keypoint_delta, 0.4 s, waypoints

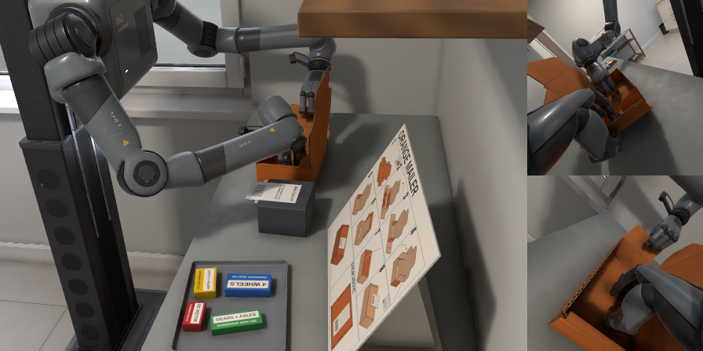R 30 757 1330, 9 99 -5, 26 3 97, 29, tips 16 25 123, 26 71 125, 6 69 125, -13 40 66. L 95 712 1537, -2 98 -18, 25 18 95, 0, tips 17 -36 108, 24 -52 107, 6 -46 65, -14 -43 57. Base. Camera 778, -3 50 86, 100 5 0

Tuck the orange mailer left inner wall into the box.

R500512502497498486502501503t500500500i502517502m500500500r500500500 L480461448522500519522504519t505476484i499515490m500501499r500500500 B500500500
